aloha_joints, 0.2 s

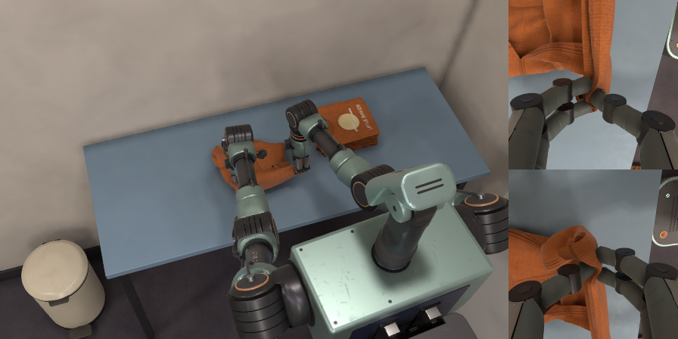R joints 46 -13 40 -8 -89 -166, 621 -109 139, -5 0 -100, -100 7 5, 0, tips 0 -7 142, 12 9 144, -12 10 145. L joints 43 -16 44 -12 -85 7, 629 80 140, 4 0 -100, -100 7 -4, 0, tips 0 5 142, 12 -9 145, -12 -7 145. Torso joints 871. Base. Camera -249 382 1616, 51 -20 -84, -36 -93 1
[0.759, -0.279, 0.761, -0.206, -1.490, 0.129, 0.00, 0.000, 0.005, 0.142, 0.012, -0.009, 0.145, -0.012, -0.007, 0.145, 0.804, -0.223, 0.697, -0.143, -1.555, -2.899, 0.00, 0.000, -0.007, 0.142, 0.012, 0.009, 0.144, -0.012, 0.010, 0.145, 0.871, 0.000, 0.000, 0.000]

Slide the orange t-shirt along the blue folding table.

[0.765, -0.279, 0.750, -0.205, -1.491, 0.132, 0.00, 0.000, -0.011, 0.133, 0.012, 0.006, 0.138, -0.012, 0.005, 0.138, 0.803, -0.224, 0.700, -0.144, -1.556, -2.899, 0.00, 0.000, 0.008, 0.133, 0.012, -0.004, 0.138, -0.012, -0.004, 0.138, 0.871, 0.000, 0.000, 0.000]
